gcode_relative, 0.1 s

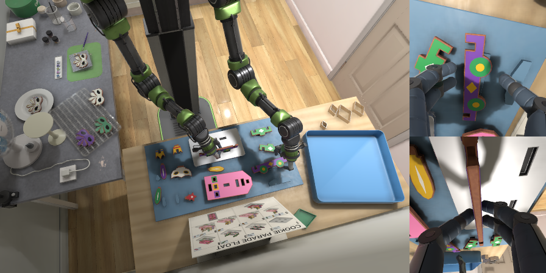R 532 105 73, -5 42 -91, -100 -4 4, 6, tips 0 -11 146, 12 12 147, -12 12 147. L 654 395 72, 0 0 -100, 99 10 0, 59, tips 0 39 145, 12 -37 147, -12 -38 147. Base. Camera 904 -37 1172, -38 8 -92, 23 97 -1

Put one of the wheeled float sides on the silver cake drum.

T1 G91 G1 X-0.5 Y0.1 Z-2.3 A0.0 B0.0 C0.0 S0.0
T2 G91 G1 X0.0 Y0.0 Z-10.0 A0.0 B0.0 C0.0 S59.6
